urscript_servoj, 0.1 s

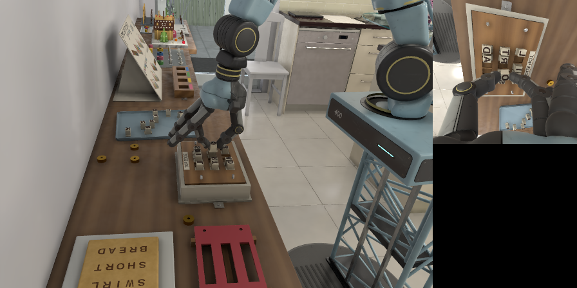R joints 34 21 28 137 -26 20 18, 522 -68 105, 12 0 -99, 99 -2 12, 14, tips 0 -19 175, 30 114 166, 0 18 178, -30 106 171. Torso joints 532. Base. Camera 728 715 545, -23 -84 -48, -97 23 7
servoj([0.5978, 0.3639, 0.4893, 2.3844, -0.4621, 0.3416, 0.3072])
rq_move(231)
set_thumb([0.000, -0.019, 0.175])
set_index([0.030, 0.114, 0.166])
set_middle([0.000, 0.018, 0.178])
set_ring([-0.030, 0.106, 0.171])
set_torso([0.532])
set_base([0.000, 0.000, 0.0000])

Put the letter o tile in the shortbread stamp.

servoj([0.5480, 0.3621, 0.4551, 2.3862, -0.4432, 0.3388, 0.3700])
rq_move(255)
set_thumb([0.000, -0.016, 0.174])
set_middle([0.000, 0.013, 0.177])
set_torso([0.531])
set_base([0.000, 0.000, 0.0002])
